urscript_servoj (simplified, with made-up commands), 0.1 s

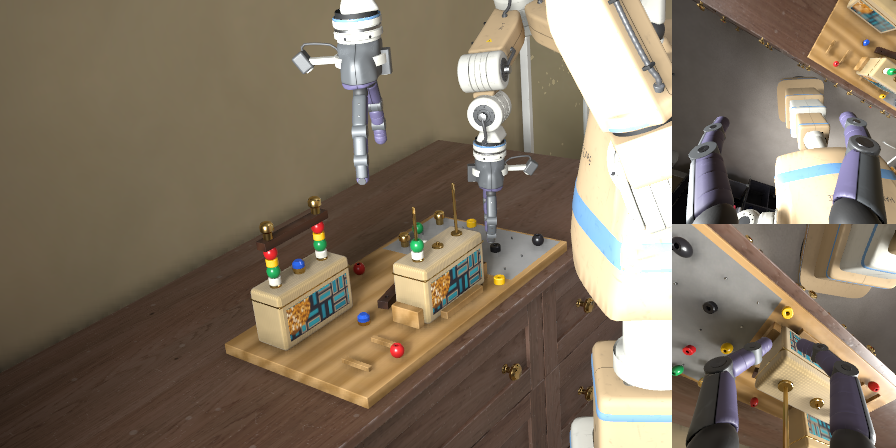R joints 114 58 -129 139 -68 -8 69, 264 -340 132, 5 0 -100, -11 99 0, 28, tips 0 -22 146, 0 22 147. L joints 162 -1 -145 83 -49 76 -104, 375 164 474, 0 0 -100, 0 -100 0, 126, tips 0 75 146, 0 -74 147. Torso joints 549. Base. Camera 158 1274 858, 22 -89 -39, -97 -19 -12
right: servoj([1.9888, 1.0082, -2.2476, 2.4202, -1.1804, -0.1469, 1.2075])
right: rq_move(198)
right: set_thumb([0.000, -0.022, 0.146])
right: set_index([0.000, 0.022, 0.147])
left: servoj([2.8261, -0.0105, -2.5300, 1.4521, -0.8481, 1.3325, -1.8158])
left: rq_move(0)
left: set_thumb([0.000, 0.075, 0.146])
left: set_index([0.000, -0.074, 0.147])
set_torso([0.549])
set_base([0.000, 0.000, 0.0000])

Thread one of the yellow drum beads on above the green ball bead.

right: servoj([1.7870, 1.0209, -2.1971, 2.3970, -1.1581, -0.3017, 1.1757])
right: rq_move(191)
right: set_thumb([0.000, -0.024, 0.146])
right: set_index([0.000, 0.024, 0.146])
left: servoj([2.8248, -0.0087, -2.5280, 1.4547, -0.8497, 1.3294, -1.8156])
set_base([0.000, 0.000, 0.0001])
